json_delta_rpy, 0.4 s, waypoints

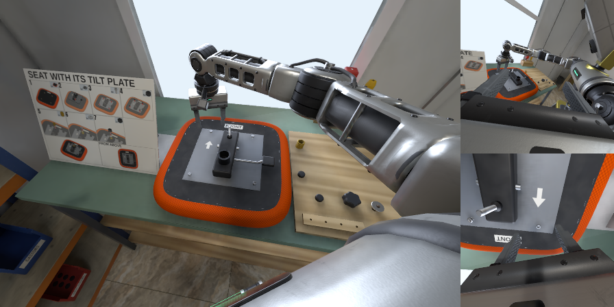R 581 -139 110, 1 0 -100, 20 98 0, 70. L 276 280 416, 21 -98 -7, -96 -22 17, 110. Base. Head -21 50. Camera 112 -28 513, 60 -23 -77, -36 -93 0

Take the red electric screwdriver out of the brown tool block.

{"right": {"position": {"x": -20.1, "y": -103.2, "z": 113.1}, "rotation": {"roll": -3.5, "pitch": -6.6, "yaw": -6.0}}, "left": {"position": {"x": -0.1, "y": -0.1, "z": 0.0}}}
